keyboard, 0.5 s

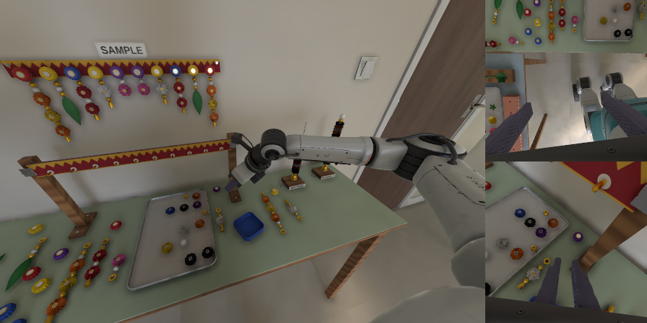R -40 396 438, -44 83 35, 61 0 79, 20. L -323 133 -32, 0 100 0, 90 0 43, 128. Head -26 33. Camera 511, 0 55 83, 100 0 0

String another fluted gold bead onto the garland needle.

R> a90 f45 s27 i1 q15 j1
